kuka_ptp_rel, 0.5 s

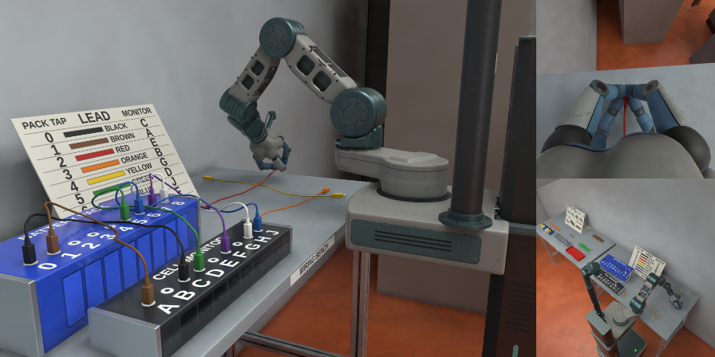R joints 26 -26 41 110 55 23 -157, 541 -331 55, -9 -76 -65, -68 52 -52, 7, tips 0 -8 157, 8 0 157, 0 18 155, -16 0 155. Torso joints 593. Base. Camera -119 1043 360, 45 -87 -23, -89 -46 -1

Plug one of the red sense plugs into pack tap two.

PTP_REL {A1 -3.57, A2 -1.19, A3 -15.30, A4 3.27, A5 1.34, A6 11.35, A7 -1.59}
GRIP(0.0)
